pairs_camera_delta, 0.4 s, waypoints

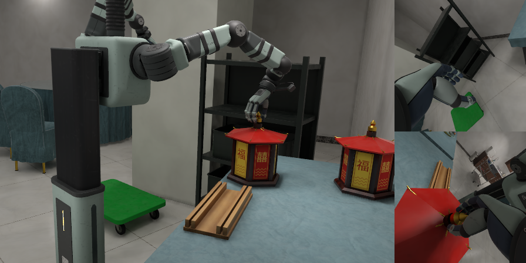R 233 -46 1346, -3 98 21, -77 11 -63, 34, tips 13 16 104, 17 62 105, 3 63 105, -10 64 102. L -208 -340 1709, -4 98 22, -68 14 -72, 51, tips 13 -7 104, 18 -71 105, 3 -71 105, -11 -71 102. Base. Camera 487, 4 -97 -22

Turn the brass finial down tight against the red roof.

R: position x=+0 y=-3 z=+1 rotation rx=+0.5 ry=+0.0 rz=+0.0 grip=-8 thumb thumb_x=+0 thumb_y=+3 thumb_z=+0 index index_x=+0 index_y=-3 index_z=+0 middle middle_x=+0 middle_y=-4 middle_z=+0 ring ring_x=+0 ring_y=-6 ring_z=+0 | L: position x=+0 y=+0 z=+0 grip=+1 thumb thumb_x=+0 thumb_y=+0 thumb_z=+0 index index_x=+0 index_y=+0 index_z=+0 middle middle_x=+0 middle_y=+0 middle_z=+0 ring ring_x=+0 ring_y=+0 ring_z=+0 | base forward=+0 left=+0 turn_left=+0.0
